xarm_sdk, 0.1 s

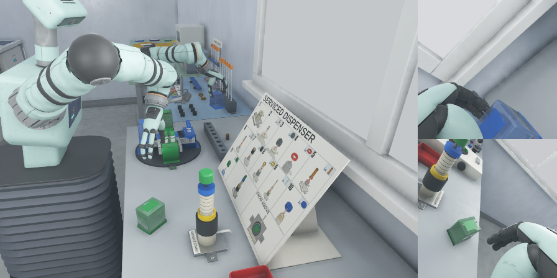R 372 -272 154, 0 1 -100, -45 -89 -1, 81, tips 13 -9 103, 18 88 104, 4 89 105. L 642 158 156, 1 0 -100, -97 -24 0, 40, tips 13 -14 105, 17 -66 105, 4 -66 105. Base. Camera 384 -1005 544, 17 88 -45, 98 -19 -1
right.set_servo_cartesian([372.1, -272.0, 153.5, -179.6, 0.2, -26.6])
right.set_gripper_position(850)
right.move_thumb(13.1, -9.1, 103.4)
right.move_index(17.5, 87.9, 104.5)
right.move_middle(3.6, 88.5, 104.9)
left.set_servo_cartesian([641.8, 158.3, 156.3, -179.7, -0.2, -76.1])
left.set_gripper_position(418)
left.move_thumb(13.3, -13.9, 104.6)
left.move_index(17.4, -66.0, 105.2)
left.move_middle(3.6, -66.3, 105.2)
base.move(0.0, 0.0, 0.0)

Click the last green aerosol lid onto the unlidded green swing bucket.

right.set_servo_cartesian([360.6, -334.2, 148.1, -180.1, 0.2, -37.6])
right.move_thumb(13.2, -9.2, 103.4)
right.move_index(17.3, 87.5, 104.5)
right.move_middle(3.6, 89.0, 104.9)
left.set_servo_cartesian([603.7, 114.7, 186.9, -180.2, 0.2, -80.1])
left.set_gripper_position(262)
left.move_thumb(16.6, -49.2, 92.3)
left.move_index(16.9, -41.8, 99.1)
left.move_middle(3.9, -52.7, 101.8)
base.move(0.0, 0.1, 0.0)
